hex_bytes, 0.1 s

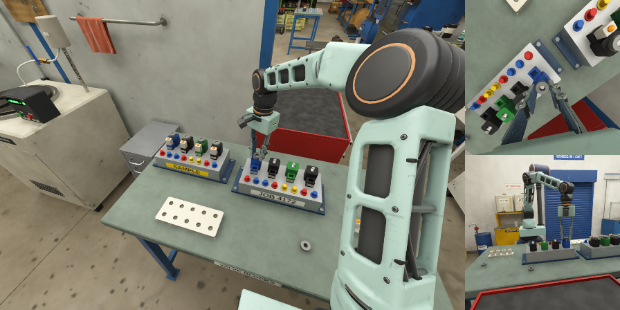R 97 494 527, 0 100 0, -73 0 68, 30. Base. Head 17 44. Camera 640, 0 69 72, 100 0 0

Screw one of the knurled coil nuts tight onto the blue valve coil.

8008008008067F9A98D0F800800800800800
